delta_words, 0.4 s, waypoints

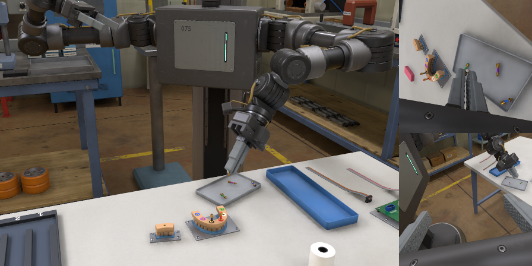R -271 140 1213, 89 42 -18, -15 -10 -98, 110. L 77 419 844, -46 73 -50, 53 68 51, 5. Camera 480, 0 37 93, 100 0 0

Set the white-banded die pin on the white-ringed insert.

R right 0 L up 4 tipaway 26 ccw 40 tipleft 28 close 1
